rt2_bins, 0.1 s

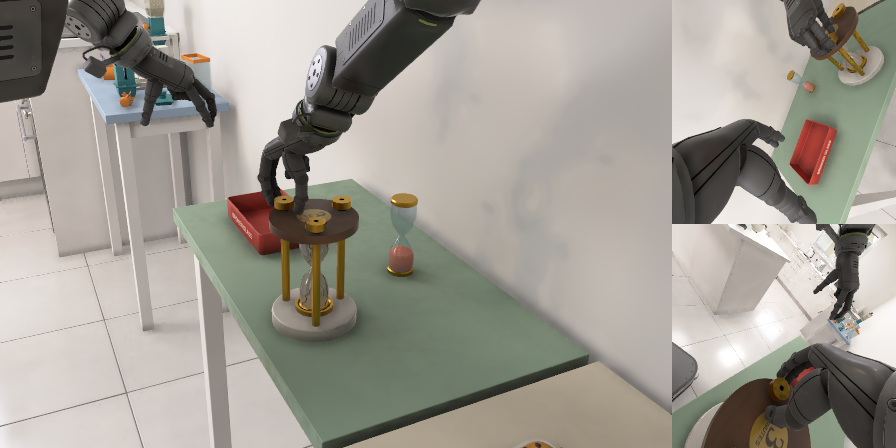R 424 -51 173, 1 -2 -100, 4 100 -2, 35, tips 12 15 104, 20 63 105, 6 63 105, -9 34 52, -18 33 47. L 431 210 229, 20 24 -95, -77 64 0, 81, tips 13 11 103, 20 -89 104, 5 -89 105, -8 -34 56, -18 -32 50. Base. Camera -128 -685 533, 65 63 -42, 70 -71 1

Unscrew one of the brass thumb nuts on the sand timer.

0 128 128 128 128 129 111 143 128 128 128 128 128 128 128 128 128 128 128 129 128 128 128 128 129 128 128 128 128 0 128 128 128 128 128 128 128 128 128 128 128 128 128 128 128 128 128 128
